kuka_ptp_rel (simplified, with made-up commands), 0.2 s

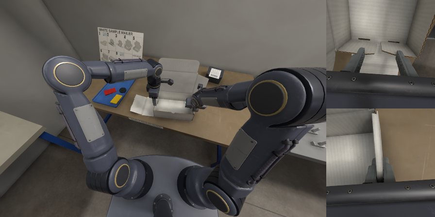R joints -42 30 -33 117 -30 20 40, 481 -140 39, 42 -2 -91, -4 -100 1, 9. L joints -2 36 26 91 -36 70 -51, 481 97 88, 0 0 -100, -100 3 0, 63. Torso joints 389. Base. Head 6 54. Camera 43 7 613, 58 6 -81, 10 -99 0

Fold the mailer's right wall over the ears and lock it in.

R: PTP_REL {A1 -2.17, A2 2.23, A3 -2.14, A4 -0.35, A5 -0.68, A6 0.29, A7 2.18}
R: GRIP(6.3)
L: GRIP(64.9)
